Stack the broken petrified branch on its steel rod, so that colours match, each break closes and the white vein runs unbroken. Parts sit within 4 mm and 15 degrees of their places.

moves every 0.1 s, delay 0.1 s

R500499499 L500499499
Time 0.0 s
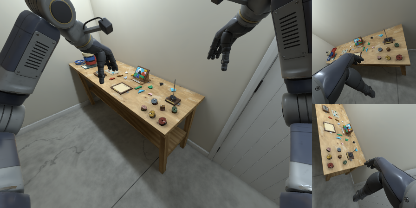C539 R556535357500600500499500600096t515488623i521606624m504606625r487607622l472604602e594545302 L454550361502600502486502401096t515512623i521394624m504394625r487393622l472396602e403551298 E500538

R500502499 L500502499
R500509498e500510501 L500509498e501510501
R500517498e500518500 L500517498e500518500
R500520499e499521500 L500520499e501521500
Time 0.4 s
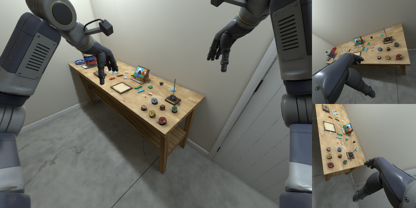C539 R556536357500600500499500600096t515488623i521606624m504606625r487607622l472604602e595546303 L454550361502600501486502401096t515512623i521394624m504394625r487393622l472396602e403551298 E500538

R500517499e498519500 L500517499e502519501
R500511499 L500511499
R500503498
hold
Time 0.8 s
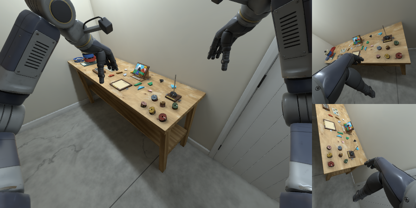C539 R556535357500600500499500600096t515488623i521606624m504606625r487607622l472604602e594545302 L454550361502600501486502401096t515512623i521394624m504394625r487393622l472396602e403551297 E500538

L500500498
R500500499
hold
Rm500499500
Ri498500500m500488501r500494501l500499500
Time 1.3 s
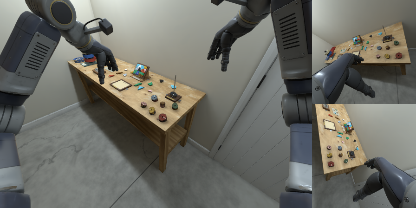C539 R556536357500600500499500600096t515488623i521606624m504606625r487607622l472604602e594546302 L454550361502600501486502401096t515512623i521394624m504394625r487393622l472396602e403551298 E500538

Ri496500500m500457488r500467498l502482507
Ri495500500m502443464r502439474l505451500
Rm502458455r502446453l507438474
Ri498500500m502482467r504472453l505458452
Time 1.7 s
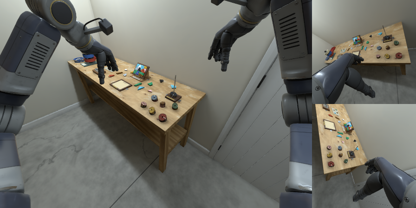C539 R556536357500600500499500600076t515488623i517605624m505552601r487554607l474566607e594546302 L454550361502600501486502401096t515512623i521394624m504394625r487393622l472396602e403551298 E500538

Rl503486463
Rm500498493l500502483
Rl500501496
R501501498500500501500t500507501i500493501m500500497r500501496l501500496 L497501496500498499500
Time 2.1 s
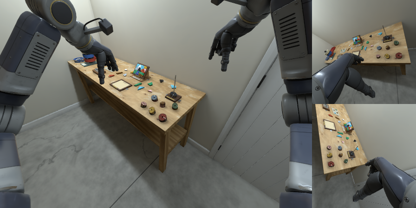C539 R556536357500600500499500600072t515488623i515605624m506543576r490540570l478539562e594546302 L454550361502600501486502401096t515512623i521394624m504394625r487393622l472396602e403551298 E500538

R503505495500501503500t500512501i500489501e506505497 L492503492500495497500
R505509492500502505500t500513501i500487501e514510493 L485507487500492494500e485509487
R508514489501503508500t500505500i500493500e520514489 L479510481499489491500e475509478
R509517487501504510500t500502500i500498500e524519485 L475512478499486490500e473513475
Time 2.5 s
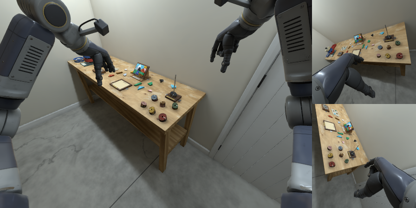C539 R558538355494600500501500600053t515500624i515592625m506543574r490540566l479539559e600549299 L449552357509600502495502400096t515512623i521394624m504394625r487393622l472396602e396554292 E500538

R511520485500505511500t500508501i500492501m500500499r500500499e525521482 L474513477500485490500e474519474
R512521485500505511500t500503500i500498500m501500500r500499500e525523480 L474513477501486489500e474517468
R511521486501504512500t500504500i500495500r500500499e524524477 L474513477501486489500e475516466
R511521485501504512500t500499500i500503500r500500501e524525475 L474514477501485490500e480520468
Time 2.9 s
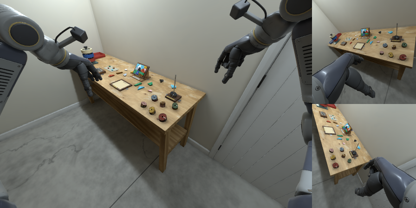C539 R562547349478598502508500600045t515505625i515587626m506543574r490540566l479539559e611559291 L438558347524597506517502402096t515512623i521394624m504394625r487393622l472396602e385562278 E500538

R511521485501504512500r500501500 L475514477502485490500
R511521485502504511500m499500500e520526470 L474513477503486490500
R511522485502505511500e518525468 L474514477503486490500
R511521484501505511500e512531472 L474514476504485491500
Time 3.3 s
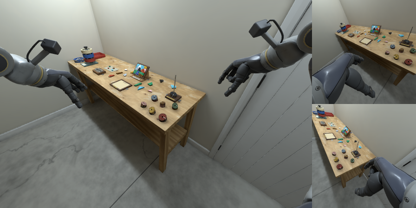C539 R566556343462592506515499599047t515504625i515590626m506543574r490541566l479539559e620571278 L428564338536592517539501408096t515512623i521394624m504394625r487393622l472396602e379574264 E500538

R511521485502504512500e505537476 L475514476504485491500
R511521485502504512500 L475514477505486491500
R511522485502504511500 L475514477505486491500
R511522485503504511500 L475514476506486492500
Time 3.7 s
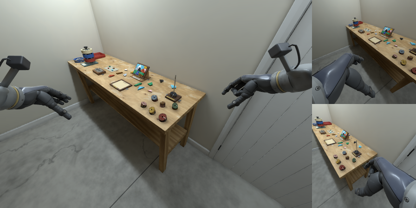C539 R570566338447584512522500598047t515504625i515590626m506543574r490541566l479539559e621588267 L417570329543584532559501419096t515512623i521394624m504394625r487393622l472396602e380589249 E500538

R511522485503505511500 L475514476506485492500
R510521485503505510500 L476514476507485492500
R510520486503504510500 L476514476507485493500
R509518488503503509500 L477514477507486494500
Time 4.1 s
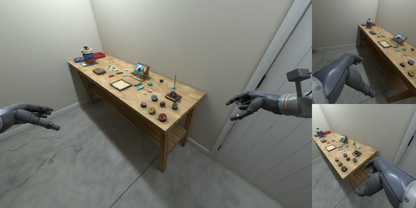C539 R574575332435573520528499596047t515504625i515590626m506543574r490541566l479539559e615606256 L406576320544574551575500434096t515512623i521394624m504394625r487393622l472396602e388606235 E500538

R507514490502503507500 L480512479507488495500e530535484
R505511492501502505500 L483510483506490496500e528531495
R504508493501501504500 L488508488504492497500e522523500
R502505495501501503500 L493505492502495498500e514513501
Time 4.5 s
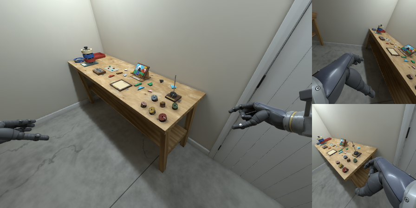C539 R577580329429566524532500595047t515504625i515590626m506543574r490541566l479539559e609615250 L398580312539565565586500449096t515512623i521394624m504394625r487393622l472396602e400619231 E500538

R501502497 Le506505501
L499500498
hold
hold
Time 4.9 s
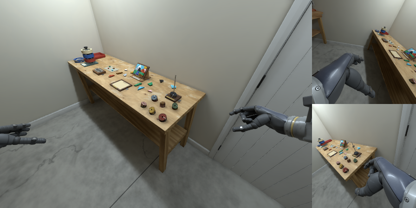C539 R577582328428564525533500594047t515504625i515590626m506543574r490541566l479539559e608616249 L396581311538564567587500451096t515512623i521394624m504394625r487393622l472396602e401620231 E500538

hold
hold
hold
L500499498
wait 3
B500501499
B502504497
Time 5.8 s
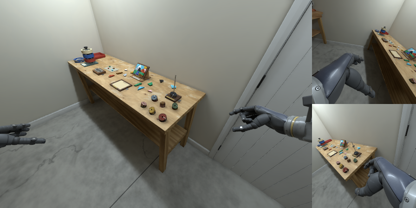C539 R577582328428564525533500594047t515504625i515590626m506543574r490541566l479539559e608616249 L396581311538564567587500451096t515512623i521394624m504394625r487393622l472396602e401620231 E500538

R500499498 B505508494
B507513491
B509517488
B512522484
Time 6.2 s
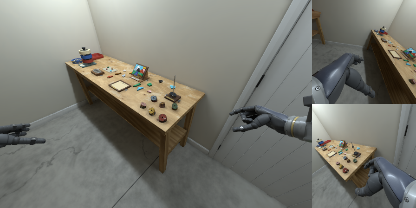C539 R577582328427564525533500594047t515504625i515590626m506543574r490541566l479539559e608616249 L396581311537564567587500451096t515512623i521394624m504394625r487393622l472396602e401620231 E500538

B515526481
R499500500 B517530478
B519534475
L499500500 B521538472
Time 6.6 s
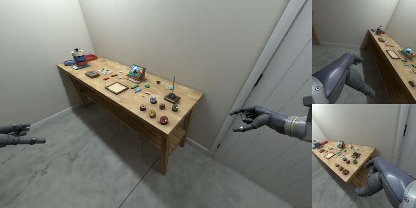C538 R577582328428564525533500594047t515504625i515590626m506543574r490541566l479539559e608616249 L396581311537564567587500451096t515512623i521394624m504394625r487393622l472396602e401620231 E500538

B523541470
B525544467
B527548465
B529551463
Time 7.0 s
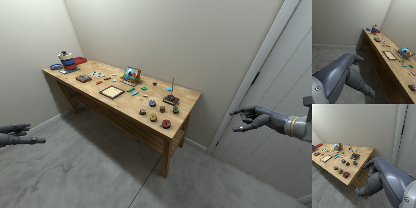C538 R577582328428564525533500594047t515504625i515590626m506543574r490541566l479539559e608616250 L396581311537564567587500451096t515512623i521394624m504394625r487393622l472396602e401620232 E500538

B531553461
B533555458
B534557457
B535559456
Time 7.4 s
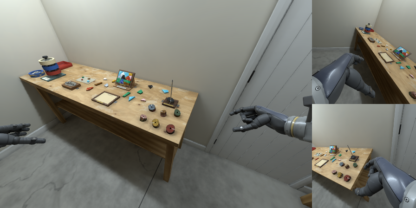C538 R577582328428564525533500594047t515504625i515590626m506543574r490541566l479539559e608616250 L396581311538564567587500451096t515512623i521394624m504394625r487393622l472396602e401620232 E500538

B536561455
B536563453
B537563453
B537564453
